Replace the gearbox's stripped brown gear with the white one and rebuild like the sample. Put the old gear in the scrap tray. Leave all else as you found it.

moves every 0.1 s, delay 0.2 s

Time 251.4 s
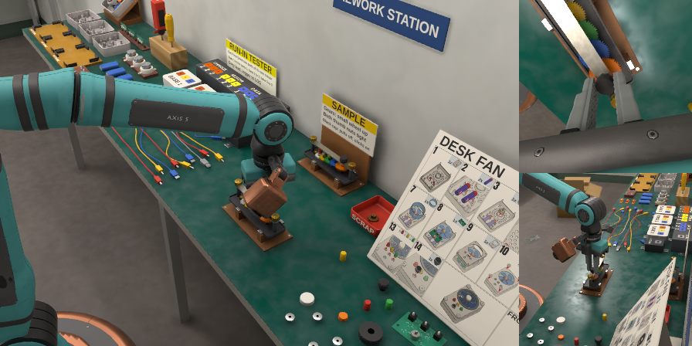C537 R503692471500600500594500535019

R499508500500476500500
R499507500500477500500
R499504500501476500500
R499504500501474500500
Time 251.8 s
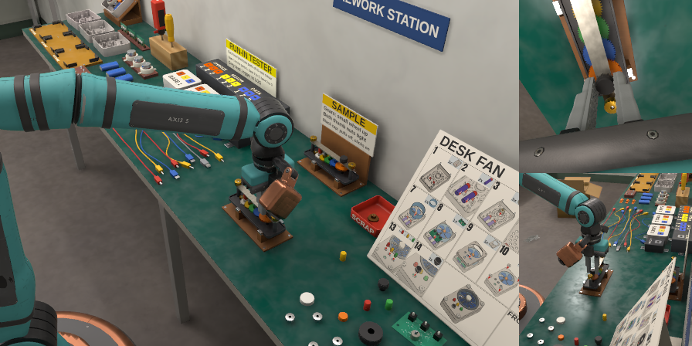C537 R503693471500600500581501559019

R499504500500474500500
R499504500500477500500
R499504500500484500500
hold
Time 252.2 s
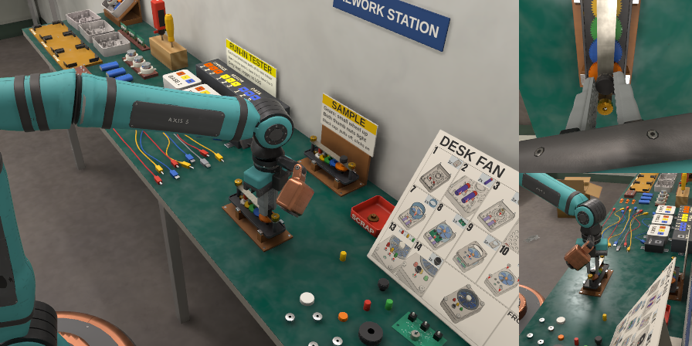C537 R503693471500600500560500580019

hold
hold
hold
R499501500
